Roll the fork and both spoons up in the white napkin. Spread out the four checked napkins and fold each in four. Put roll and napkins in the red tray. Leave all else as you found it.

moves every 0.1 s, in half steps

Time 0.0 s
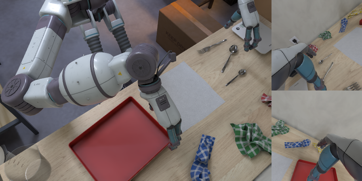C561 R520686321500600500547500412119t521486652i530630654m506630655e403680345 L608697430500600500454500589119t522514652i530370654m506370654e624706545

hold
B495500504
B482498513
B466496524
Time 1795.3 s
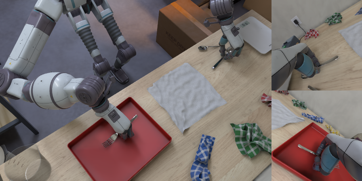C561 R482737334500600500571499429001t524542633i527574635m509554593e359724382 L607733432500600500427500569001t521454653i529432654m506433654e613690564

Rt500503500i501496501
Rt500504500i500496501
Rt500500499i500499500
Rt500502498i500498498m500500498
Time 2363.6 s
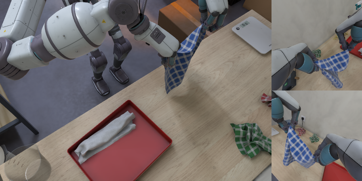C561 R524666375517597519577499436000t518552653i530562655m504560654e390662369 L558655401500600499455501589000t518446653i531437655m506436656e607631519

R468488539476504522500e517454494 L488540543502506502500
R473490536478504520500e519460494 L490536539500506502500
R477498530482504518500 L491534533
R486494523487502513500 L494522524502502500500
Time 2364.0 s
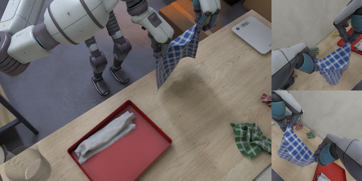C561 R517664381504600502575499433000t518552653i530562655m504560654e392654368 L555662410500600499459501591000t518446653i531437655m506436656e609635528

R493498513 L495512512502502500500
R498500504500500504500
hold
R500500500
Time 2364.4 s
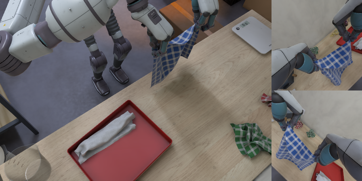C561 R516664383500600500574500433000t518552653i530562655m504560654e394653368 L555664411500600500459500591000t518446653i531437655m506436656e609635529

R500500500
hold
hold
hold
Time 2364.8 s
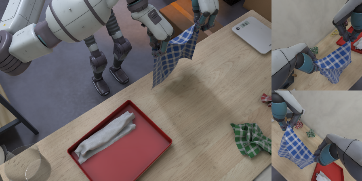C561 R516664383500600500575500433000t518552653i530562655m504560654e394653368 L555664411500600500459500591000t518446653i531437655m506436656e609635529

hold
hold
hold
hold
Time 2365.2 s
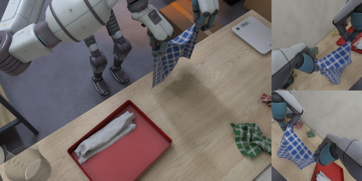C561 R516664383500600500575500433000t518552653i530562655m504560654e394653368 L555664411500600500459500591000t518446653i531437655m506436656e609635529

hold
hold
hold
hold
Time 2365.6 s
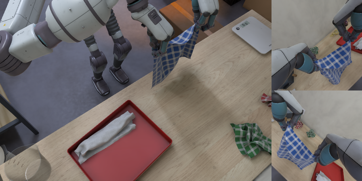C561 R516664383500600500575500433000t518552653i530562655m504560654e394653368 L555664411500600500459500591000t518446653i531437655m506436656e609635529

hold
hold
hold
hold
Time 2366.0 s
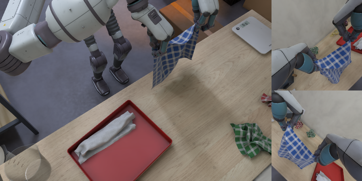C561 R516664383500600500575500433000t518552653i530562655m504560654e394653368 L555664411500600500459500591000t518446653i531437655m506436656e609635529

hold
hold
hold
hold
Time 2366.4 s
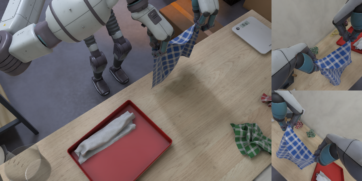C561 R516664383500600500575500433000t518552653i530562655m504560654e394653368 L555664411500600500459500591000t518446653i531437655m506436656e609635529

hold
hold
hold
hold
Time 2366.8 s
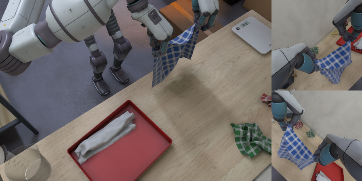C561 R516664383500600500575500433000t518552653i530562655m504560654e394653368 L555664411500600500459500591000t518446653i531437655m506436656e609635529

hold
hold
hold
hold
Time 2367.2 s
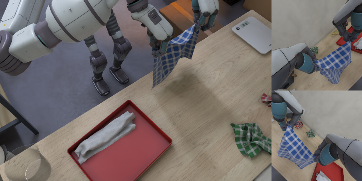C561 R516664383500600500575500433000t518552653i530562655m504560654e394653368 L555664411500600500459500591000t518446653i531437655m506436656e609635529

hold
hold
hold
hold
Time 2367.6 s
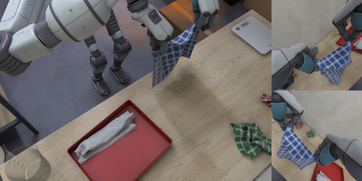C561 R516664383500600500575500433000t518552653i530562655m504560654e394653368 L555664411500600500459500591000t518446653i531437655m506436656e609635529

hold
R500500502 L500502502
R493502507500502500500 L495502510
R484504517 L488504519500498500500
R475506526500502500500 L481504530
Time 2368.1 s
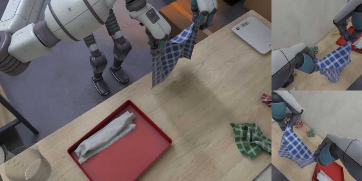C561 R515665385500600500574500433000t518552653i530562655m504560654e393653368 L554664413499600500459500591000t518446653i531437655m506436656e609636530

R471506531500502500500 L476506538500498500500
R469508533500504500500 L476506540500496500500e504494522
R471508533 L478508538
R475506528500502502500 L483506531
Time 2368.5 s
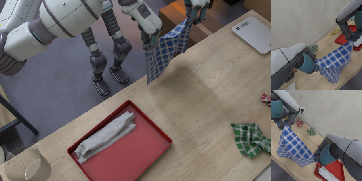C561 R508666392501600500573499431000t518552653i530562655m504560654e389654369 L549666421500600499457500590000t518446653i531437655m506436656e610635534

R482504520500502502500 L486506523502498500500
R491502509 L493502511
hold
hold
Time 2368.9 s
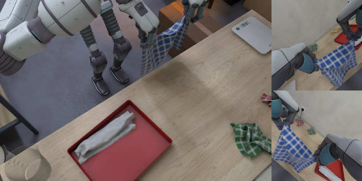C561 R506667394500600500572499431000t518552653i530562655m504560654e388654369 L547666424500600500456500590000t518446653i531437655m506436656e610635535

R500500500
hold
hold
hold
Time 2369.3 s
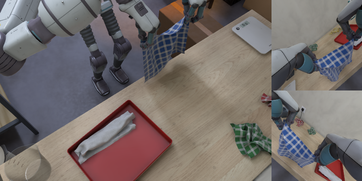C561 R506667394500600500572500431000t518552653i530562655m504560654e388654369 L547666424500600500456500590000t518446653i531437655m506436656e610635535

hold
hold
hold
hold
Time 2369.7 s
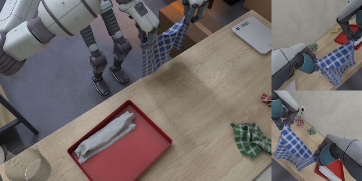C561 R506667394500600500572500431000t518552653i530562655m504560654e388654369 L547666424499600500456500590000t518446653i531437655m506436656e610635535

hold
hold
hold
hold
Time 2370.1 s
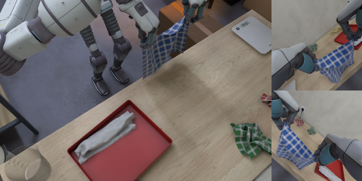C561 R506667394500600500572500431000t518552653i530562655m504560654e388654369 L547666424500600500456500590000t518446653i531437655m506436656e610635535

hold
R482504520e488494501 L486506523
R466510541e478496502 L472510546
R455516554e474504504 L462516559
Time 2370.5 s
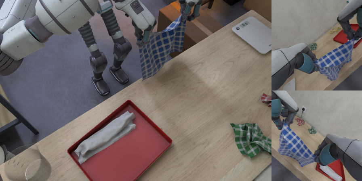C561 R503668398500600500572500431000t518552653i530562655m504560654e386654369 L545668428499600500456500590000t518446653i531437655m506436656e610636537

R455522554e477506506 L460520559
R466534539 L470532543
R482542524 L481540526
R491556515 L489556515
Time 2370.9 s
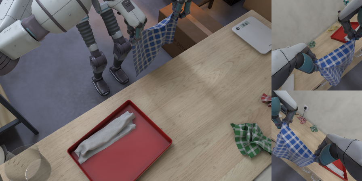C561 R495674407501600499572499431000t518552653i530562655m504560654e381656370 L538674438500600500456500590000t518446653i531437655m506436656e611638541

R493564511 L491566511e503528510
R491572509 L493574509e499532506
R493574507 L495574508e501536510
R498576504 L496576504e499540506
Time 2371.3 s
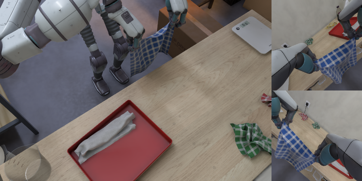C561 R494691409500600500572500431000t518552653i530562655m504560654e377664372 L536690440499600500456500590000t518446653i531437655m506436656e611645542

R502574500502500500500 L500574500e498538504
R500578500 L502578500502500500500e498542504
R500580498502500502500 L502580498502500502500e497542508
R502578498504500502500 L502580496504500502500e498538504
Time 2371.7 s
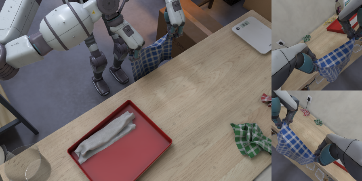C561 R494707409499600501572502431000t518552653i530562655m504560654e374672375 L537707440499600502456498590000t518446653i531437655m506436656e611653543

R504574496504500502500 L502574496504500502500
R505560494504500502500 L502560496504500502500
R502546496e495514508 L502546496502500502500
R500526498 L502524498
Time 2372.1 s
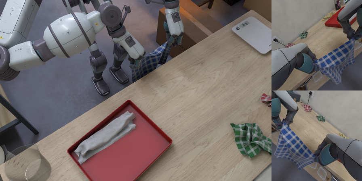C561 R495718408497600504572505431000t518552653i530562655m504560654e372677377 L537718439497600504456495590000t518446653i531437655m506436656e610660543

R500508500500500500500
L500500502500500500500
hold
hold
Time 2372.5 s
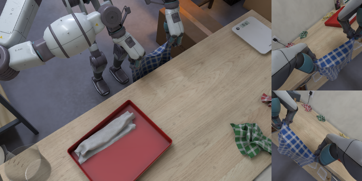C561 R495719408497600504572505431000t518552653i530562655m504560654e372678377 L537719439497600504456495590000t518446653i531437655m506436656e610661544

hold
hold
L500500500
hold
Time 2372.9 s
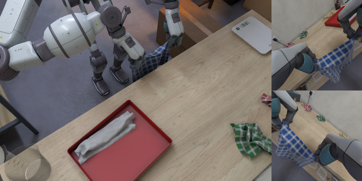C561 R495719408497600504572505431000t518552653i530562655m504560654e372678377 L537719439497600504456495590000t518446653i531437655m506436656e610661544

hold
hold
hold
hold
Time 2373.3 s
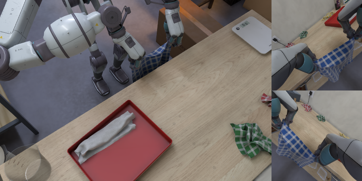C561 R495719408497600504572505431000t518552653i530562655m504560654e372678377 L537719439497600504456495590000t518446653i531437655m506436656e610661544

hold
hold
R500504498 L502504498
R507520489504502502500 L509520489504500502500
